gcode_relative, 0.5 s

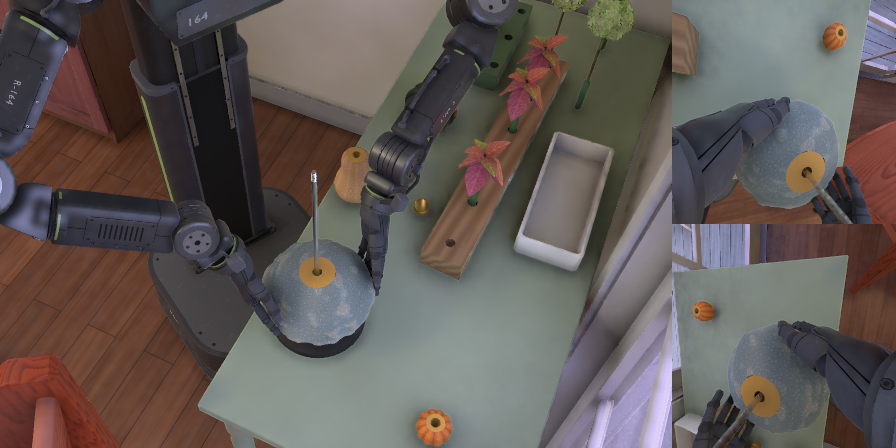R 437 -112 135, 33 87 -36, 22 -44 -87, 32, tips 51 78 71, 29 118 84, 5 128 87, -18 122 81, -40 99 75. L 454 -26 136, 0 -94 -35, -36 -32 87, 33, tips 50 -78 71, 29 -118 84, 6 -130 85, -19 -124 79, -40 -102 72. Base. Camera 977 -411 1179, -47 33 -82, 57 82 0

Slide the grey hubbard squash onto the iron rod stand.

T1 G91 G1 X-3.5 Y-18.2 Z1.8 A0.2 B0.1 C0.1 S39.7
T1 M100 (thumb) 6.4 -4.3 2.1
T1 M100 (index) 0.6 5.7 -7.2
T1 M100 (middle) -0.7 5.5 -6.4
T1 M100 (ring) -0.8 10.9 -12.0
T1 M100 (little) -2.6 8.7 -9.4
T2 G91 G1 X4.9 Y19.5 Z2.6 A-0.2 B0.2 C0.0 S39.7
T2 M100 (thumb) 6.8 3.7 2.1
T2 M100 (index) 1.2 -5.6 -6.3
T2 M100 (middle) -0.6 -9.0 -10.5
T2 M100 (ring) -0.8 -4.4 -4.6
T2 M100 (little) -0.7 -3.8 -5.1
